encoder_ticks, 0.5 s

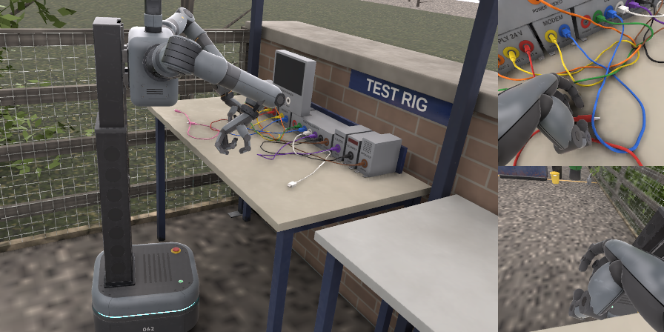R joints 84 110 -104 120 -86 102 45, 280 -436 990, 4 -47 -88, -97 19 -15, 18, tips 17 23 108, 26 71 109, 6 44 75, -13 40 67. L joints 79 89 -114 117 -122 20 -98, 438 219 847, -14 -40 -90, -97 -12 20, 10, tips 17 -28 108, 26 -65 109, 6 -43 75, -13 -40 67. Torso joints 677. Base. Camera -25 -1766 1568, 24 88 -41, 97 -23 7
3000,3301,861,3414,1073,3210,2555,18,17,23,108,26,71,109,6,44,75,-13,40,67,2949,3057,755,3379,662,2271,934,10,17,-28,108,26,-65,109,6,-43,75,-13,-40,67,677,0,0,2048

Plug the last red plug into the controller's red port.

3000,3301,861,3414,1073,3210,2555,18,17,22,108,26,71,109,6,44,75,-13,40,67,2938,3053,762,3377,646,2271,948,10,17,-28,108,26,-65,109,6,-43,75,-13,-40,67,677,0,0,2048
